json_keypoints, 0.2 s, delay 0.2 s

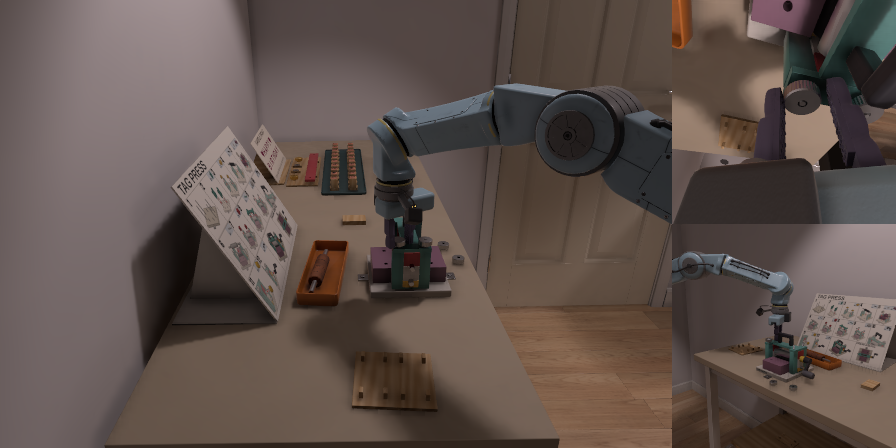R 760 52 119, -1 1 -100, -13 -99 -1, 30. Base. Camera 127 605 529, 76 -51 -41, -57 -82 -3
{"arm": {"points": [761.5, 51.0, 239.4, 763.1, 77.1, 119.6, 756.8, 27.3, 119.2]}, "base": [0.0, 0.0, 0.000]}

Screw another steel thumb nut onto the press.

{"arm": {"points": [749.1, 47.5, 239.7, 731.0, 66.9, 120.1, 765.7, 30.7, 119.5]}}
